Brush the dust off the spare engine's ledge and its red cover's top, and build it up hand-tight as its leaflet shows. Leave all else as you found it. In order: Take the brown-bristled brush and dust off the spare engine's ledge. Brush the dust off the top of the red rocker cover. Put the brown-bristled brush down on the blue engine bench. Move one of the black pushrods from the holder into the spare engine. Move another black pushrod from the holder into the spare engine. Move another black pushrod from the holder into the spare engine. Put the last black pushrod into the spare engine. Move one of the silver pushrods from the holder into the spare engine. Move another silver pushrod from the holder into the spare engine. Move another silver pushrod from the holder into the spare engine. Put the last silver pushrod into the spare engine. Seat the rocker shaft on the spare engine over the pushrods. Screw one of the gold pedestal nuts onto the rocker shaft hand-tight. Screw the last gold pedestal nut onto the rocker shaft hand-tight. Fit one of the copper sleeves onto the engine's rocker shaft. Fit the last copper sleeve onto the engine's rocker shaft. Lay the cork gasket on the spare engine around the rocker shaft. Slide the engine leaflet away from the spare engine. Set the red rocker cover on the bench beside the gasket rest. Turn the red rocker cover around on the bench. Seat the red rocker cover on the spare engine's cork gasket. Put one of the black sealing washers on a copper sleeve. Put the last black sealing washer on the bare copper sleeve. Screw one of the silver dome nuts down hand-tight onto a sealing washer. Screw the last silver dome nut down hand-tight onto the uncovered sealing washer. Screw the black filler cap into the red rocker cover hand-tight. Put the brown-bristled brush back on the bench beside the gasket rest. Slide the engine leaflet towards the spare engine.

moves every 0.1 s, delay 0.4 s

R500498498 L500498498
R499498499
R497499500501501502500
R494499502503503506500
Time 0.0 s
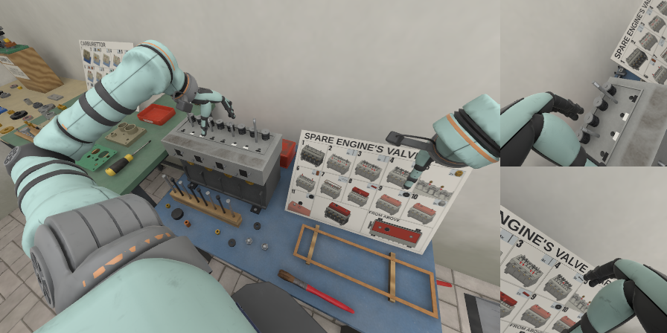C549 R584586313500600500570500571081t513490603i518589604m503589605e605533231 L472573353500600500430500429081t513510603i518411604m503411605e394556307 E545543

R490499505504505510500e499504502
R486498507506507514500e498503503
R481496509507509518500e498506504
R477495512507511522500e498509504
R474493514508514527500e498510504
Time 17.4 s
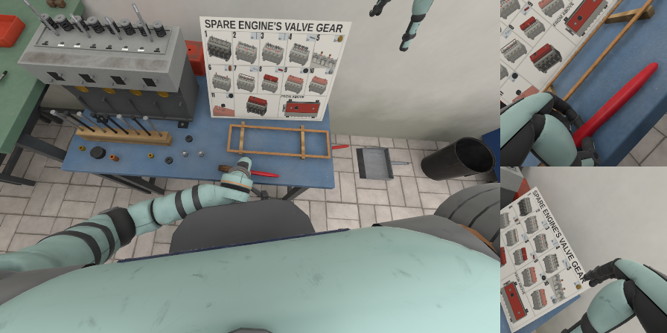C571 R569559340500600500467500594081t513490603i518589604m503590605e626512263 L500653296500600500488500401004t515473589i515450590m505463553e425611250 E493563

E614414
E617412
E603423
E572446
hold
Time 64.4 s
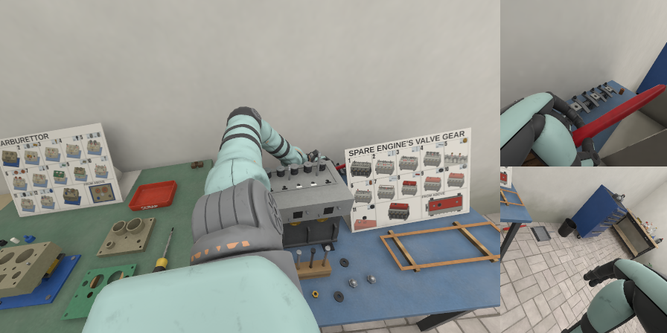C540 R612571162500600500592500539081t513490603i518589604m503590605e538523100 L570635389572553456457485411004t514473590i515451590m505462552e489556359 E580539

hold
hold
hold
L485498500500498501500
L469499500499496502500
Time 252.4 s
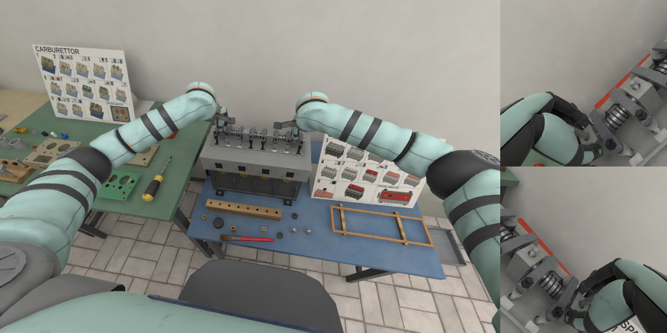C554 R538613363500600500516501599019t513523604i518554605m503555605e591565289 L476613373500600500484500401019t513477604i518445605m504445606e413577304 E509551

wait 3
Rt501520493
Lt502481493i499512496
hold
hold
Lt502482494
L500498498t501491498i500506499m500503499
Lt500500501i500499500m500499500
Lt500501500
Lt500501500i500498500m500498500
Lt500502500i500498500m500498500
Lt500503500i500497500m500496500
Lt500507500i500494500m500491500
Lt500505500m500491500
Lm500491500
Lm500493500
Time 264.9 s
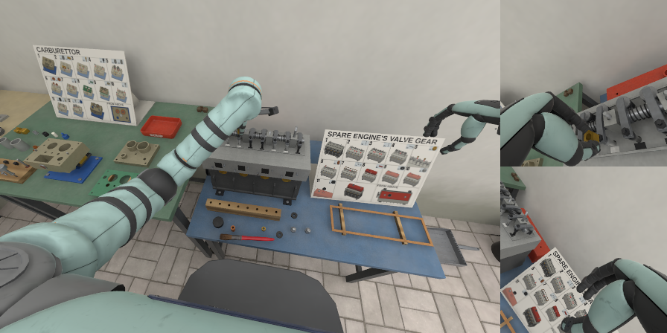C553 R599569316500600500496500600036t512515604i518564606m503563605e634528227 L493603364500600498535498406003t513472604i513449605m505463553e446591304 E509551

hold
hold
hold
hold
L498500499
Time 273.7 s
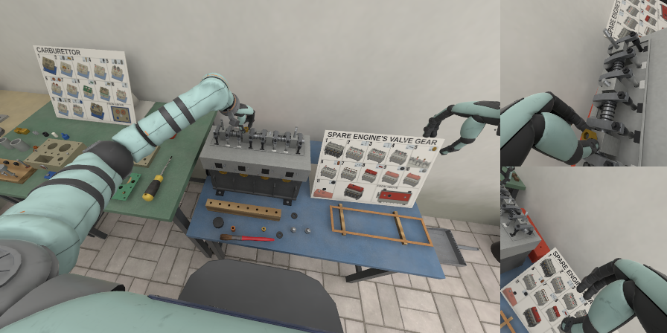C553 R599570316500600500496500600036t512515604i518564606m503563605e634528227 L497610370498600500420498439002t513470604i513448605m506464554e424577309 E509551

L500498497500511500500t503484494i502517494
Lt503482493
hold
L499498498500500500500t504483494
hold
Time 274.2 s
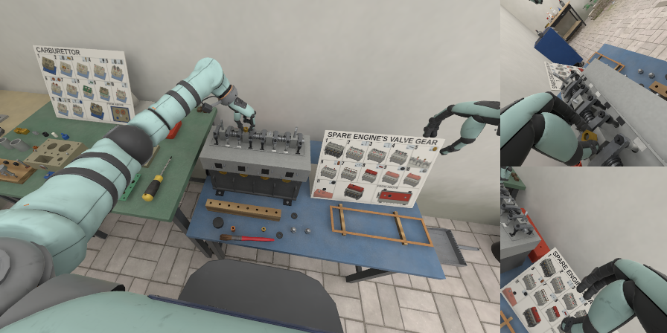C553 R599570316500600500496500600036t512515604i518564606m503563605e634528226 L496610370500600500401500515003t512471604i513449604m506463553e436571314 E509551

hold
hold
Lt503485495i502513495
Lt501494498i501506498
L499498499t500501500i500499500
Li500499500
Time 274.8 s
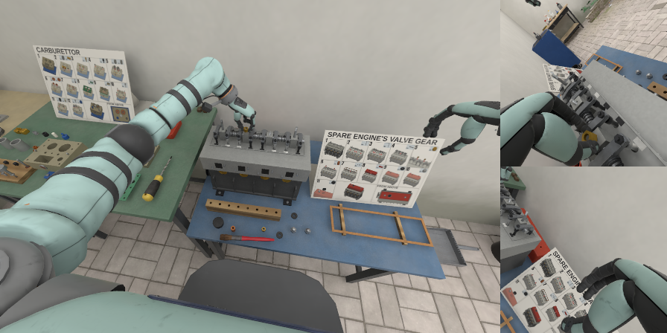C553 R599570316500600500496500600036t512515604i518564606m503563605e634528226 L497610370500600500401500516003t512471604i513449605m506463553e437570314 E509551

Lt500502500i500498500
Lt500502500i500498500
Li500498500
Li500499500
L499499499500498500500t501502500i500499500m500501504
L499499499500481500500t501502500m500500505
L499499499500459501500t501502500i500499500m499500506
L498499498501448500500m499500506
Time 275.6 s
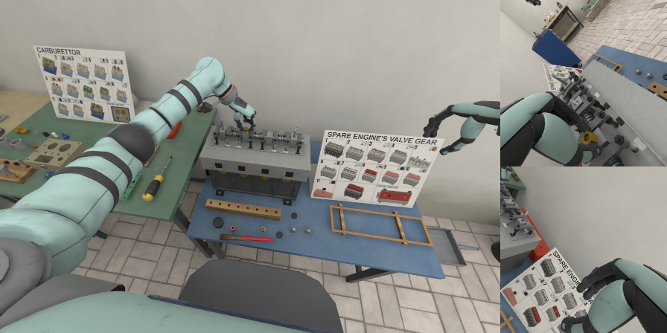C553 R599570316500600500496500600036t512515604i518564606m503563605e634528227 L497610371500600500401500516008t511475604i513446605m506463553e437570315 E509551

L498498498501446499500i500499500
L499498498501447499500e488505494
L500499499501447499500
L501499499501446499500m500500501
L500499499501446500500t500499500
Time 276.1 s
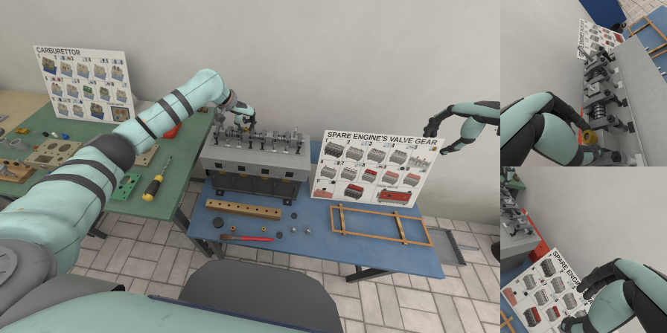C553 R599570316500600500496500600036t512515604i518564606m503563605e634528227 L497610371498600500411498454010t512477604i513444605m505463560e426574311 E509551

L500498500501446501500t501496500i500504500
L500498499501447501500
L499497498501464501500t500497500
Lt500499500i500501500
L499499499500516501500t501494498i501507498m500500499
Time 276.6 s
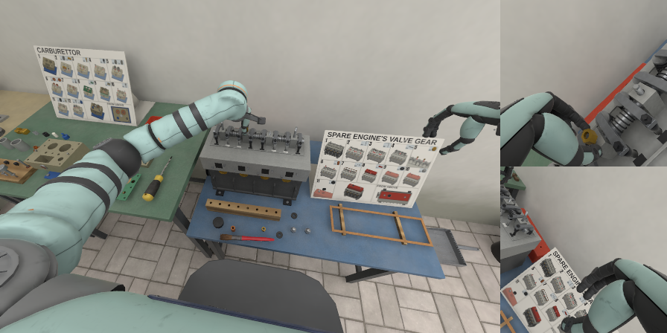C553 R599570316500600500496500600036t512515604i518564606m503563605e634528227 L497610371500600499493500400010t512477604i513444605m505464562e428577311 E509551

L498500499499541501500t501487496i502514495m500500497
L497499498499552500500t502482494i503519493
L498498498499555500500m500500497
L499499499500555500500t501484494i503518493m500500497
L499499499500555499500
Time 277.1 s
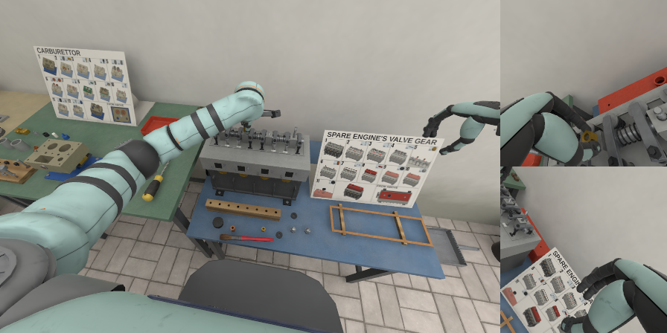C553 R599570316500600500496500600036t512515604i518564606m503563605e633528227 L497610371500600500516500401004t513472604i513448605m505464562e437579311 E509551

L499498499499555499500m500500497
L499498499499554499500
L499498499499554499500
L499498499500553499500t502487495i501515494m500500498
L500498499500536499500t501494498i500506498m500500499
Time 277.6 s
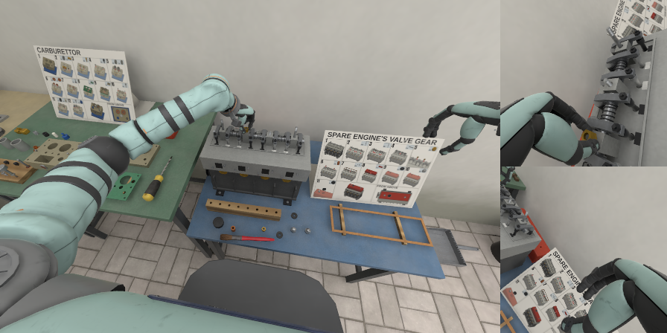C553 R599570316500600500496500600036t512515604i518564606m503563605e634528227 L497610370498600500423499436002t513470603i514448605m505464557e423575310 E509551

L500498498500513499500t500501500i500499500m500500501
Li501498500
L499498499t500500499i501497500
L499498499t500501499
L499499499500499501500
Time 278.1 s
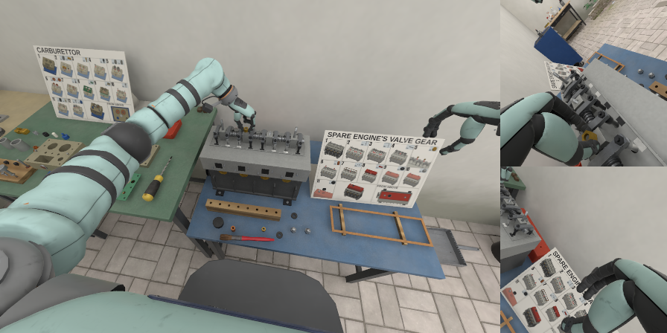C553 R599570316500600500496500600036t512515604i518564606m503563605e634528226 L497610370500600500401500515003t513472604i513449605m505464555e435570315 E509551

L499499499500482501500i500500501
L499499499500459501500i500501500
L498498499501448500500t500499500i500501500e465511488
L498498498501446499500
L499498498501447499500
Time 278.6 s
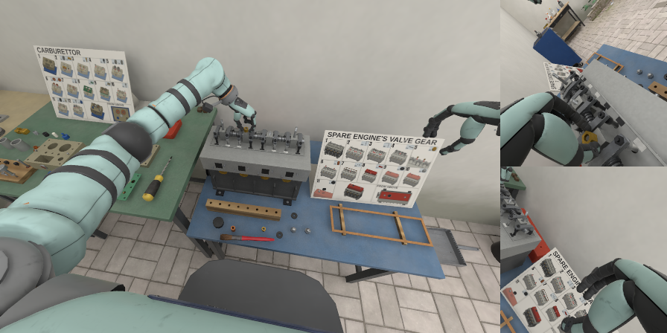C553 R599570316500600500496500600036t512515604i518564606m503563605e634528227 L497610371499600500401499510007t513474603i515446605m505464556e436569315 E509551

L500498499501447499500
L500499500501446499500
L500499499501446500500t500502501i498499500m500500506
L500498499501445500500i499500500
L500498499501447501500t501495499i500506498m500500504
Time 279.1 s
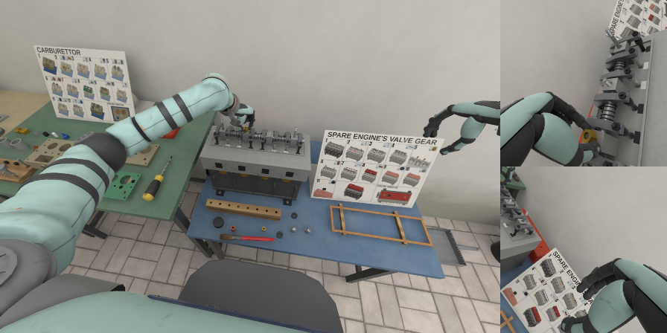C553 R599570316500600500496500600036t512515604i518564606m503563605e634528227 L497610371499600499436499423007t513473603i514445605m505464556e422573311 E509551

L500497499501465501500t501487496i501514495m500499499
L499498498t502482493i503518493m500500497
L498499498499516501500t501484494i502516494
L498499498499541501500m500500497
L498499498500551500500t502487496i502514495
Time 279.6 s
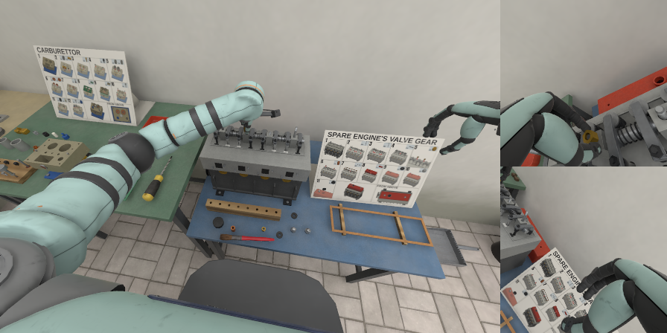C553 R599570316500600500496500600036t512515604i518564606m503563605e634528227 L497610371500600500530500405005t513473604i514447605m505464561e436575313 E509551

L498499499499554500500t502486495i503516494m500500497
L499499499499555500500
L499499499499555499500m500500498
L499498499499554499500m500500498
L499498499499554499500
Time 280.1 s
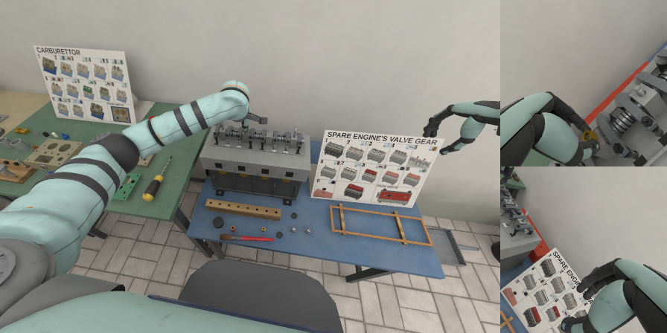C553 R599570316500600500496500600036t512515604i518564606m503563605e634528227 L497610370499600500475500403002t513470603i514448604m505463557e428574312 E509551

L499498499499554499500
L499498499500553498500m500499499
L500498498500536498500
L500498498500514500500
hold
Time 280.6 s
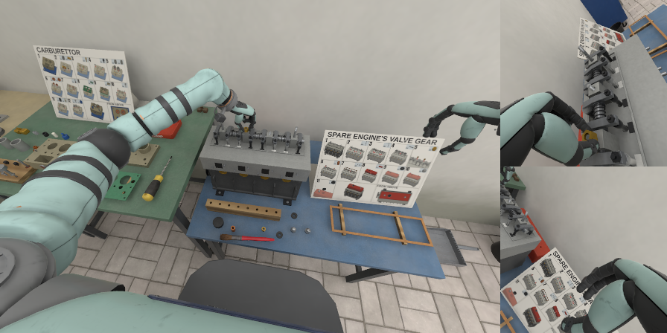C553 R599570316500600500496500600036t512515604i518564606m503563605e634528227 L497610371498600500404498473002t513471603i514448604m505463554e424571312 E509551

hold
Lt501487495i502513495
Lt501494498i501505498
Lt500501500i500499500
hold
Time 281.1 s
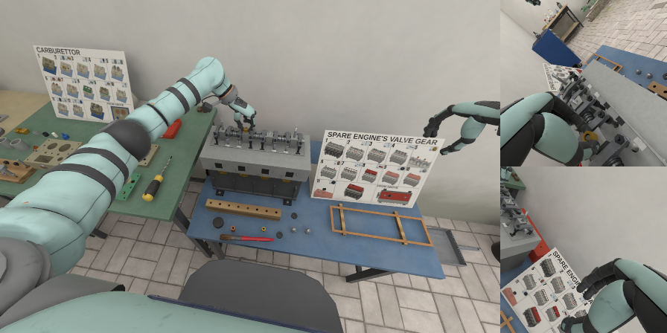C553 R599570316500600500496500600036t512515604i518564606m503563605e634528226 L497610370500600500401500516003t513471603i514449604m505462553e436568315 E509551

L499498498500498500500t500501500i500499500
L499498499500481500500
L499499499500459500500t501500500
L498499498501449500500
L498499498501447499500e475503492
L499499498501446499500i500501500
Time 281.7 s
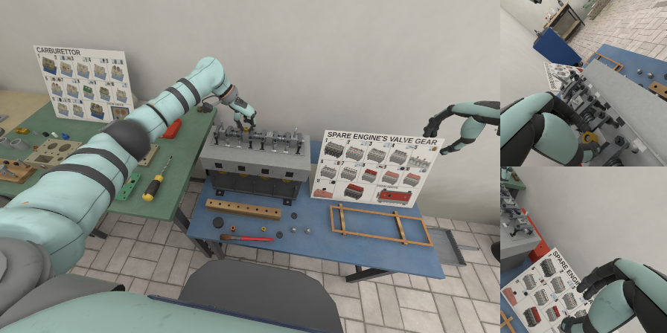C553 R599570316500600500496500600036t512515604i518564606m503563605e634528226 L497610370499600500400499510007t512474604i514447604m505462553e435568315 E509551

L500499499500446499500
L499499500501446500500i500503500
L499498500501446500500t499501501i499498501m500501507
L499498499501446500500i499499500m500501509
L498499499500447501500t500494499i500506499m500501507
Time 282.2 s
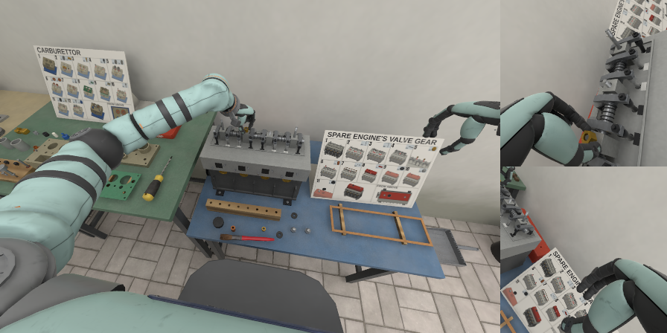C553 R599570316500600500496500600036t512515604i518564606m503563605e634528227 L497610370499600499437499423007t513474604i514446605m505462553e421570312 E509551

L499498499501465501500t501485495i502515495m500500501
Lt502480493i503519493m500500497
L499498499500516501500
L498498499499540501500m500500497
L498498498499551501500m500500497
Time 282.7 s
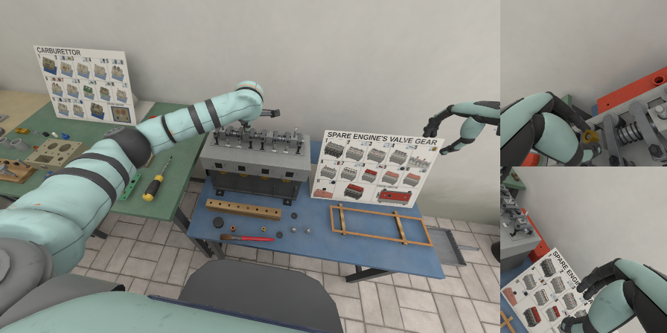C553 R599570316500600500496500600036t512515604i518564606m503563605e634528227 L497610371501600500530500405005t513473604i513447605m505464561e435572314 E509551

L499498498500554500500
L499498498500555499500i503517493m500500497
L499498499499555499500
L499498499499554500500
L499498499500554499500
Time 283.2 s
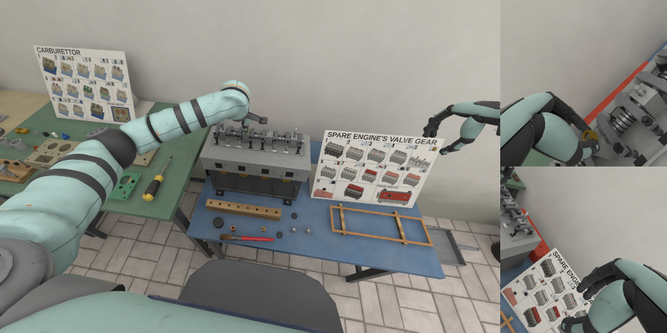C553 R599570316500600500496500600036t512515604i518564606m503563605e634528227 L497610370499600500475499403002t512471604i513448605m505464556e427571313 E509551

L499498499499554499500t503484494m500499499
L500498499499553499500t503486495i503515495
L500497498500536499500t501494498i501506498
L500497497501514499500t499500500i500499500m500501501
Lt499500500i499498500m500501501
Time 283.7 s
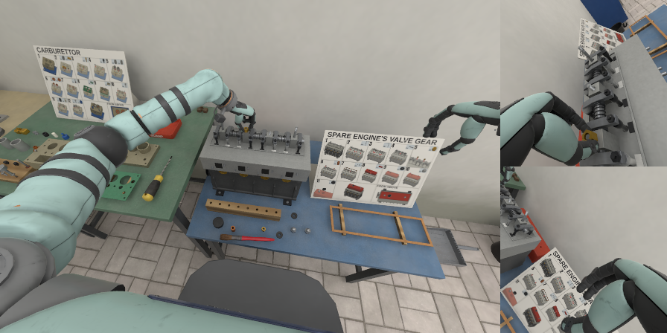C553 R599570316500600500496500600036t512515604i518564606m503563605e634528227 L496610371499600500404499473002t512470604i513448605m506464554e423570312 E509551

Lt500501500i500498500
Li500498500
hold
L500499500
L499499500500498500500i500501500
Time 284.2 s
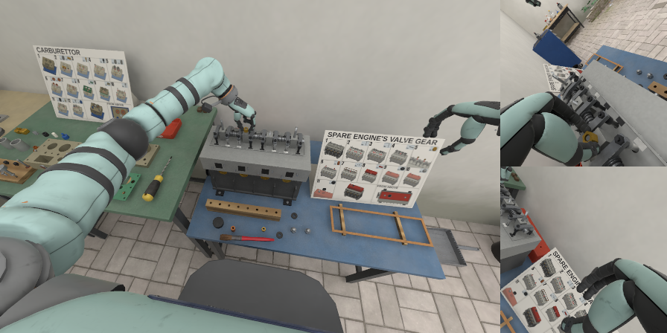C553 R599570316500600500496500600036t512515604i518564606m503563605e634528226 L497610370500600500401500516005t511473604i513447605m506464554e435567315 E509551

L499499499500481501500t500499499
L498499499500459501500
L498499498500449500500
L498498498501447499500e475501493
L499498498501446499500
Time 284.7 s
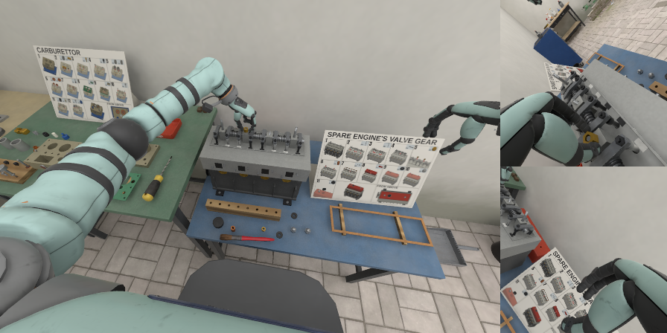C553 R599570316500600500496500600036t512515604i518564606m503563605e634528227 L497610370500600500400500510007t512474604i513446605m506464554e434567315 E509551

L500499499501446499500
L500499500501446499500i500503499
L500498500501445500500t501502501i500499500m500500506
L499498499500445501500i500500501m500500508
L498498499501447501500t501495499i501506499m500499506
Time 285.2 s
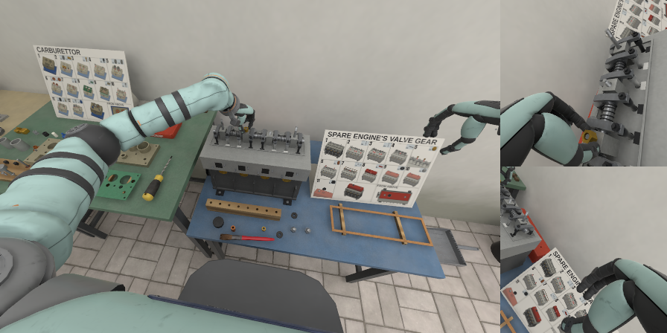C553 R599569316500600500496500600036t512515604i518564606m503563605e634528227 L497610370499600499436499423006t512473603i513445605m506464554e420568312 E509551

L499498499501465501500t501486496i502515496m500499500
Lt502481493i503519492m500500497
L499498499500516501500i503517493
L498498498500541501500t502485495i503516494m500500497
L498498498500552500500t502488496i502512496
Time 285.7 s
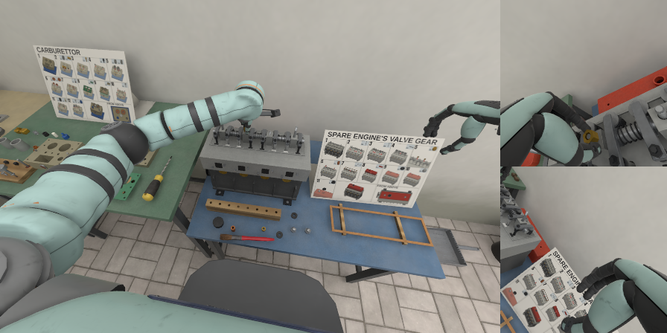C553 R599570316500600500496500600036t512515604i518564606m503563605e634528227 L497610370501600500530500405005t513473604i513447605m506464561e434569315 E509551

L499499498499554500500t502487496i501514495m500500497
L499499498499554500500t503485494i501517493
L499498499499554499500t503484494i502518493m500500498
L499498499500554499500m500500498
L499498499500554499500m500499498
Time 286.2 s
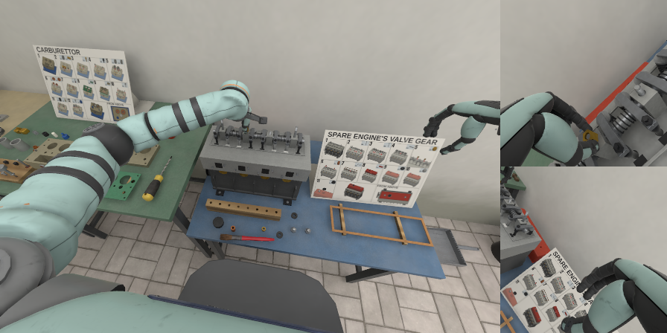C553 R599569316500600500496500600036t512515604i518564606m503563605e634528226 L497610370499600500475500403002t512471603i515448605m506463557e426569313 E509551

L499498499499554499500
L500498499499553499500
L500498498500536499500t503486495i503516494
L500498498501514499500
Li501514495
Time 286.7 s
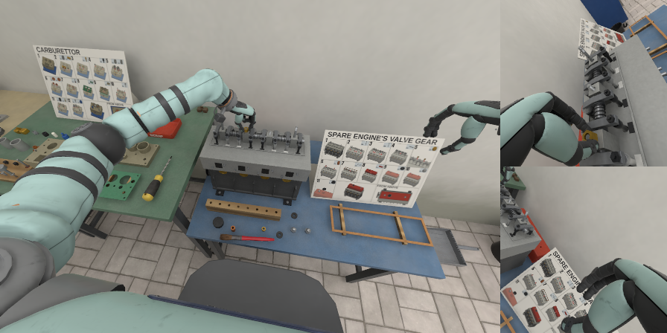C553 R599569316500600500496500600036t512515604i518564606m503563605e634528226 L497610370499600500404499473002t513470603i513448605m506463553e423568313 E509551

L499498497t503486495i500513495
L499498497500499501500t502488496i500511496
Lt501495499i501505499
Lt501500500i501500500
Lt501501500i501499500
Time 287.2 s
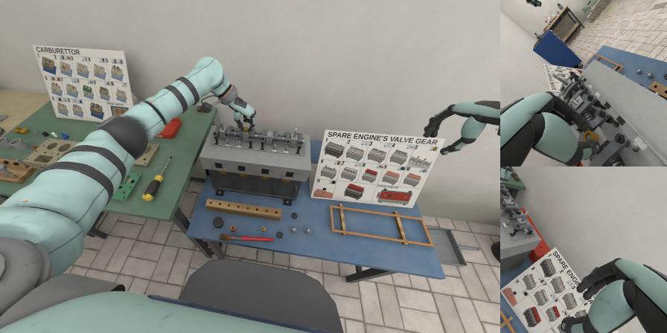C553 R599569316500600500496500600036t512515604i518564606m503563605e634528226 L497610370501600500401501516003t512471604i514449605m506463553e434567315 E509551

Lt501501500i501498500
Lt501502500i501498500
hold
hold
L499499500500499500500t500502500i500499500m500501503
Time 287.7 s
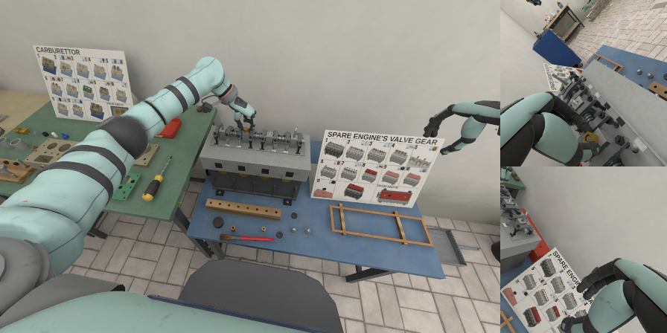C553 R599569316500600500496500600036t512515604i518564606m503563605e634528226 L497609370500600500401500515006t512474604i514448605m506463553e434566316 E509551

L499499500500481500500i499499500m500500505
L498498499500459501500i498498500m500500505
L497498498501449500500m500500505
L498499497501446499500m499500505
L500499497501446499500
L501498499501447499500
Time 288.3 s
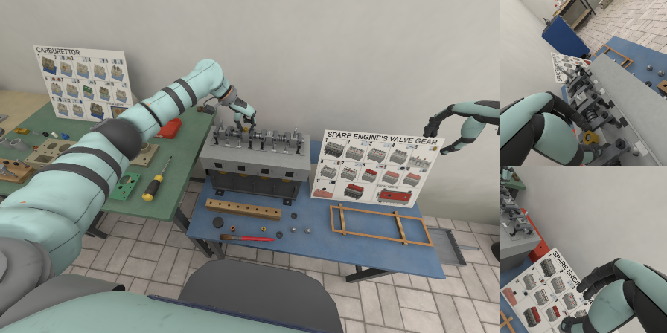C553 R599570316500600500496500600036t512515604i518564606m503563605e633528226 L496610371499600500400499494010t512476604i515446605m506463556e431567315 E509551

L501498500501446499500
L501498500501446500500t500499500i499501500
L500498499501446500500t501496500i500504500
L499497499501447501500
L499498499501464501500t500499500i500502500
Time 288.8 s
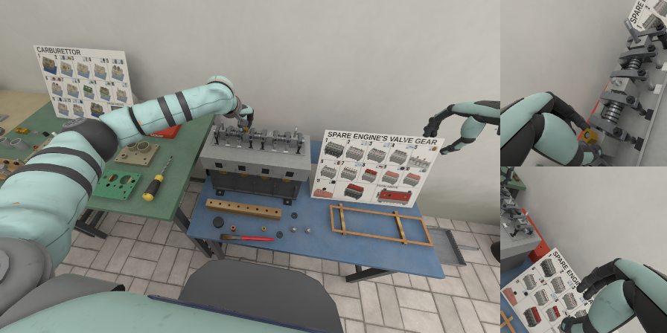C553 R599569316500600500496500600036t512515604i518564606m503563605e634528227 L497610371499600499454499411011t512477604i513444605m505463562e420565313 E509551

L499498498501488501500t501493498i501507498m500500499
L499499498500516501500t501486496i502514495m500500497
L498499499499540501500t502481493i503519492
L498498498500552500500m500500497
L498498498500555499500i503518493m500500497
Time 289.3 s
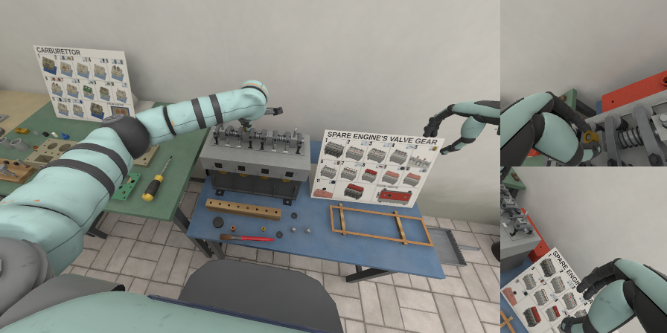C553 R599570316500600500496500600036t512515604i518564606m503563605e633528227 L497610371501600500535500406006t513474604i513447605m505463562e435566316 E509551

L499498499500555500500t501484494
L499498499500554500500m500500497
L499498499499554499500
L499498499499554499500
L499498499499555499500t501486495i503517494m500500498
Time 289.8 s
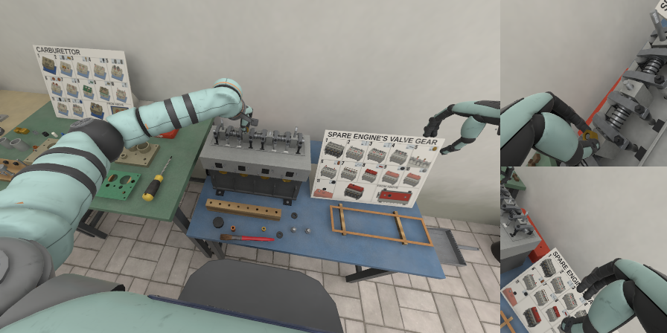C553 R599569316500600500496500600036t512515604i518564606m503563605e634528226 L497610370499600500455499411002t514470603i513448605m505463558e423566313 E509551

L500498499499553499500t501488496i503514495
L500498498500535498500t500495498i501506498m500500499
L500498498501514499500t500500499i500499500m500500501
Lt500500499i499498500
Lt500501500i499497500
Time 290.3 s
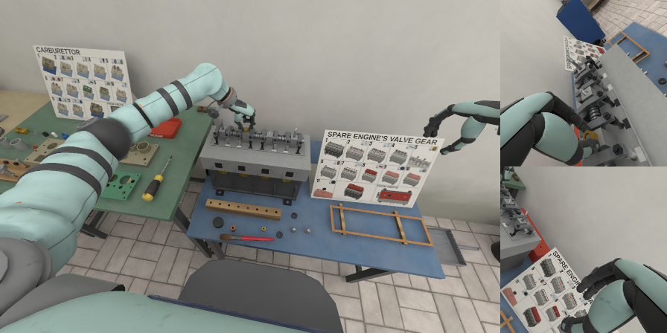C553 R599569316500600500496500600036t512515604i518564606m503563605e634528226 L496610370499600500400499493002t513470604i513448605m505463555e426566314 E509551

hold
L499498499500498500500i500498500
L499499500500481501500i500499500
L499499500500459501500
L498499498500449500500i500501500
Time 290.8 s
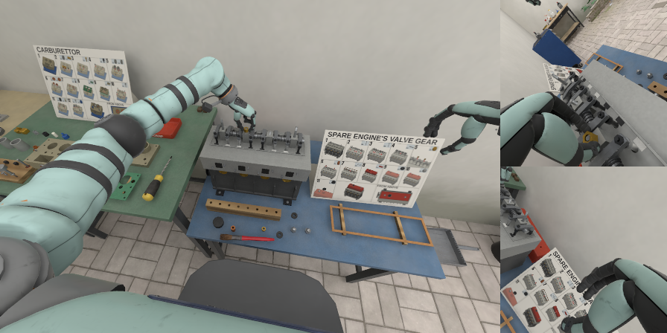C553 R599569316500600500496500600036t512515604i518564606m503563605e634528227 L497610370500600500401500516006t513473604i513446605m505463555e434565316 E509551

L498498497501446499500
L499498498501446499500t501499499
L500498499501446499500t501500500
L500499500501446499500
L500499500501446500500t500502501i500499500m500501507
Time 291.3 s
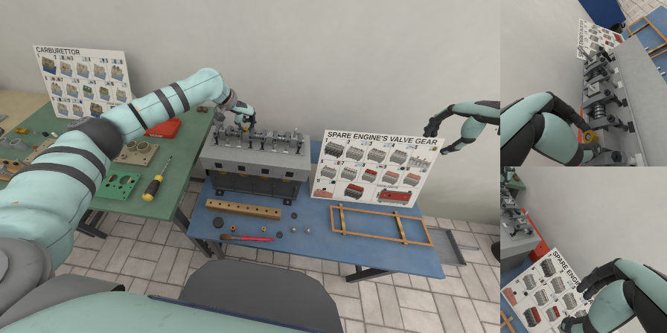C553 R599569316500600500496500600036t512515604i518564606m503563605e634528226 L496610370498600499411498455008t513474604i513445605m505463555e423565314 E509551

L499498499501446501500i500501500
L499497499501447501500t500495499i501507498m500500505
L499497499501465501500t501487496i502515496m500499499
L499498499t501481493i503519493m500500497
L498499499500515501500
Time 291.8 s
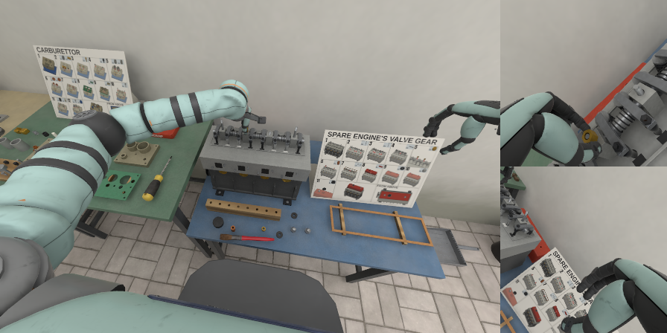C553 R599570316500600500496500600036t512515604i518564606m503563605e634528227 L497610370500600499494499400008t513474604i513444605m505464558e425563315 E509551

L498499498500540501500m500500497
L498498498500552500500t502484494
L498498498499555500500m500500497
L499499499499555500500
L499499499500555499500
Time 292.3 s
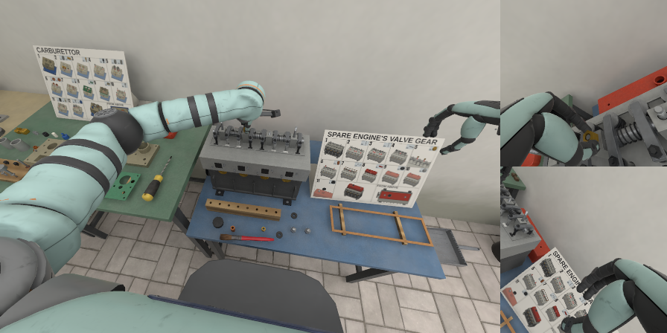C553 R599570316500600500496500600036t512515604i518564606m503563605e633528227 L496610370500600500516500401002t513471603i514449604m505464559e433563317 E509551

L499498498500554499500i503517493m500500498
L499498499499554499500
L499498499499554499500
L499498499500553499500t504485494m500499499
L500498498500536499500
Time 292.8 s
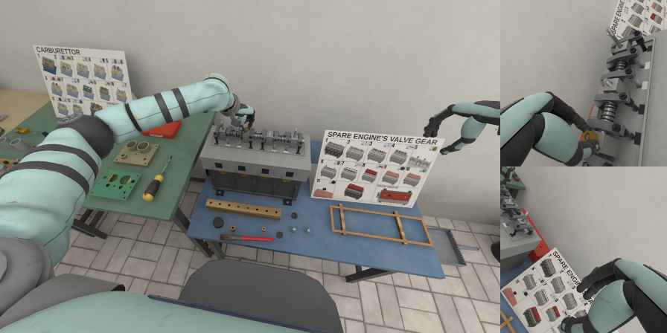C553 R599569316500600500496500600036t512515604i518564606m503563605e634528226 L497610370498600500423499436002t513470603i514448605m505464555e419563313 E509551

L500498497500514499500
hold
hold
L499498498500500500500t505483494m500499499
L499498498
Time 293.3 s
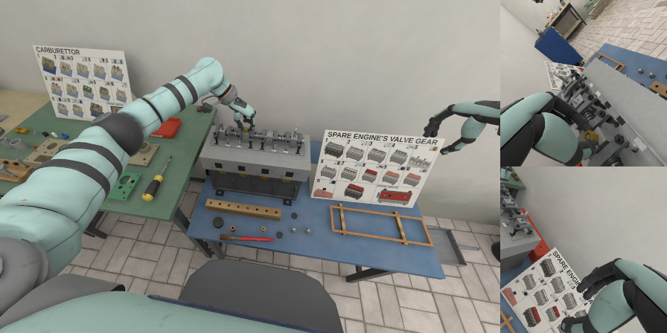C553 R599570316500600500496500600036t512515604i518564606m503563605e633528226 L497610370500600500401500515003t512471603i516450604m505463553e433565316 E509551

hold
hold
Li500515494
Lt503492498i500507498
L499498498500499501500t500501500i501500500
L499498498i502499500
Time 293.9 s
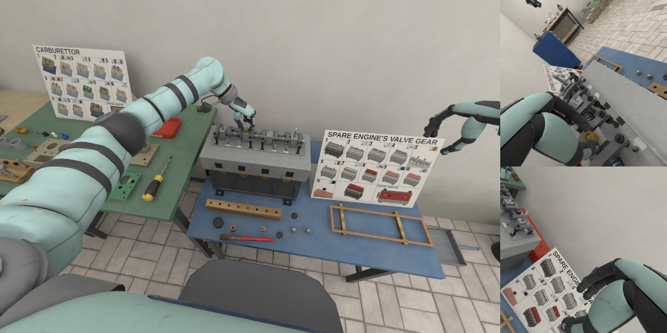C553 R599570316500600500496500600036t512515604i518564606m503563605e634528226 L497610370501600500401501517003t512471604i516450604m505462552e434564316 E509551

L499498498501499501500t500502500i501499500
Li500499500
L499499499500499500500
L499499499500485500500
L499499499500463500500
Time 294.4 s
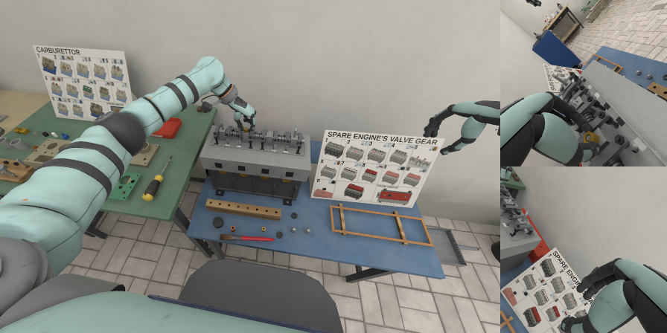C553 R599570316500600500496500600036t512515604i518564606m503563605e634528226 L497609370500600500401500516006t512474604i516448605m505462552e434564316 E509551

L498498499500450500500i500501500
L498498498501447499500i500502500
L499498498501446499500
L500499499501446499500i500503499
L499499500501446500500
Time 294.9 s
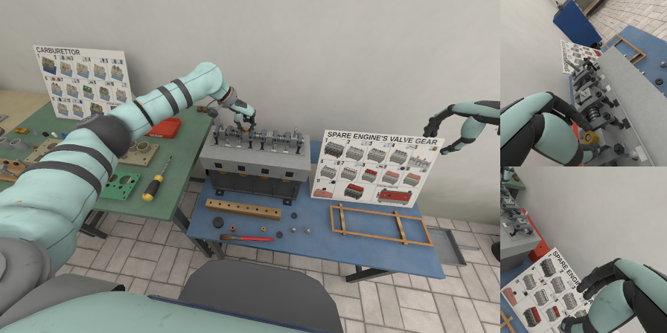C553 R599570316500600500496500600036t512515604i518564606m503563605e634528226 L496610370498600500402498478008t512475604i516447605m505462552e426565315 E509551

L499498500501446500500i499503499m500501502
L499498499501446500500t501501500i497498500m500502510
L499498499501446501500t501495499i498503499m500502509
L499497499501460501500t502488496i500511496m500500504
L499497498501483501500t502481493i502518493m500500498
